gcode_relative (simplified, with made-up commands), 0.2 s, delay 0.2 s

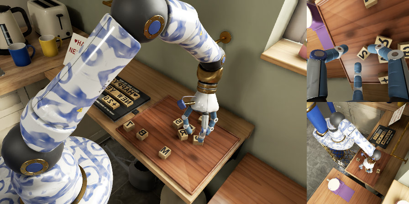R 487 -153 65, -26 -21 -94, 71 62 -33, 48, tips 0 -32 147, 28 16 146, -27 16 146. Base. Camera 20 -359 605, 57 51 -65, 69 -72 4

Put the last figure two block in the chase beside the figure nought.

G91 G1 X-0.4 Y-0.8 Z-0.6 A0.1 B0.1 C-0.1 S48.3
